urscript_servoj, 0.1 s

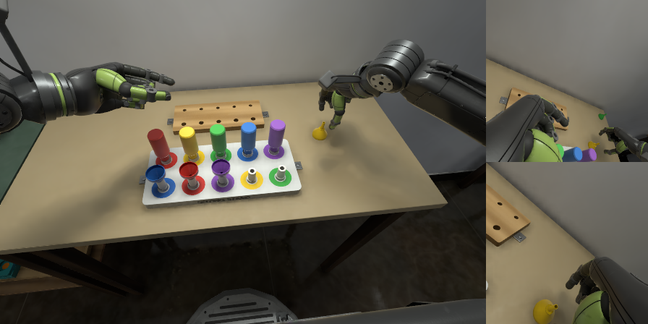R joints 70 60 -66 108 57 -71 43, 532 -272 74, 0 0 -100, 100 7 0, 35, tips 15 12 124, 15 81 125, 6 43 74, -10 40 66, -21 39 59. L joints 50 59 -36 125 80 -48 97, 453 90 240, -2 -96 -26, -96 -5 28, 36, tips 15 -12 124, 15 -82 125, 6 -44 74, -10 -40 66, -21 -39 59. Torso joints 344. Base. Camera 96 -8 484, 60 -6 -80, -10 -99 0
servoj([1.2175, 1.0459, -1.1572, 1.8766, 0.9991, -1.2316, 0.7570]) # right
rq_move(161) # right
set_thumb([0.015, 0.012, 0.124]) # right
set_index([0.015, 0.081, 0.125]) # right
set_middle([0.006, 0.043, 0.074]) # right
set_ring([-0.010, 0.040, 0.066]) # right
set_little([-0.021, 0.039, 0.059]) # right
servoj([0.8782, 1.0240, -0.6338, 2.1825, 1.4019, -0.8369, 1.6965]) # left
rq_move(159) # left
set_thumb([0.015, -0.012, 0.124]) # left
set_index([0.015, -0.082, 0.125]) # left
set_middle([0.006, -0.044, 0.074]) # left
set_ring([-0.010, -0.040, 0.066]) # left
set_little([-0.021, -0.039, 0.059]) # left
set_torso([0.344])
set_base([0.000, 0.000, 0.0000])

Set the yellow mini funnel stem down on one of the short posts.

servoj([1.1948, 1.0466, -1.1640, 1.8789, 0.9749, -1.2100, 0.7673]) # right
set_index([0.015, 0.082, 0.125]) # right
set_middle([0.006, 0.044, 0.074]) # right
set_ring([-0.010, 0.040, 0.065]) # right
set_base([0.000, 0.000, -0.0001])
